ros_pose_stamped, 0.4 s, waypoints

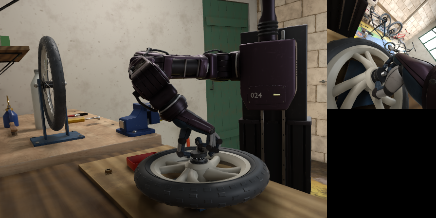R 502 -91 91, 0 0 -100, -54 84 1, 25, tips 14 14 90, 13 65 92, 5 37 63, -8 34 54, -18 33 49. Base. Camera 1036 119 278, -87 -48 -12, -48 88 -6
pose: {position: {x: 0.5019, y: -0.0914, z: 0.0911}, orientation: {x: 0.282, y: -0.959, z: -0.003, w: 0.001}}
gripper: {position: 0.0248}
thumb: {thumb_x: 0.0137, thumb_y: 0.0136, thumb_z: 0.0902}
index: {index_x: 0.0132, index_y: 0.0651, index_z: 0.0919}
middle: {middle_x: 0.0053, middle_y: 0.0368, middle_z: 0.0631}
ring: {ring_x: -0.0085, ring_y: 0.0339, ring_z: 0.0543}
little: {little_x: -0.0181, little_y: 0.0332, little_z: 0.0489}
base: {forward: 0.0000, left: 0.0000, turn_left: 0.000}

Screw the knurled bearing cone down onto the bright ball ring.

pose: {position: {x: 0.5017, y: -0.0925, z: 0.0917}, orientation: {x: 0.359, y: -0.933, z: 0.000, w: -0.001}}
gripper: {position: 0.0250}
thumb: {thumb_x: 0.0137, thumb_y: 0.0128, thumb_z: 0.0901}
index: {index_x: 0.0128, index_y: 0.0652, index_z: 0.0918}
middle: {middle_x: 0.0053, middle_y: 0.0369, middle_z: 0.0614}
ring: {ring_x: -0.0088, ring_y: 0.0339, ring_z: 0.0535}
little: {little_x: -0.0174, little_y: 0.0329, little_z: 0.0482}
base: {forward: 0.0001, left: -0.0002, turn_left: 0.000}
